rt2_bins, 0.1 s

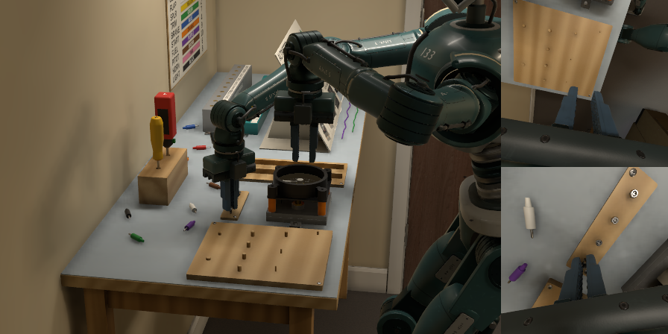R 533 102 17, 0 -1 -100, -70 -71 1, 8. L 348 281 218, 0 0 -100, -100 -1 0, 21. Base. Camera 181 1768 809, 17 -91 -38, -98 -18 -1

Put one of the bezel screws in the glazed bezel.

0 122 128 142 128 128 128 254 128 128 128 128 128 128 207 128 128 128
